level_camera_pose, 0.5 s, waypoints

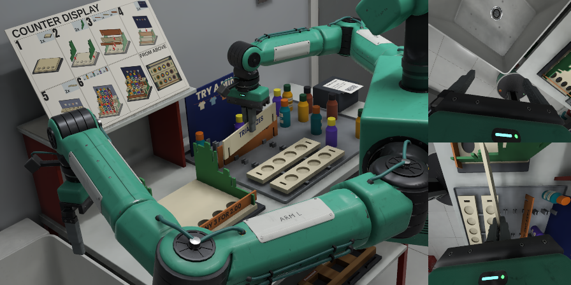R 38 779 1566, 2 100 1, -82 1 57, 4. L -283 680 979, 0 100 0, 32 0 95, 110. Base. Camera 939, -4 46 89, 100 8 0
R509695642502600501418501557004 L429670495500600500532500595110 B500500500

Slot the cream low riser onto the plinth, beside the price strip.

R484695600501600500424501565000
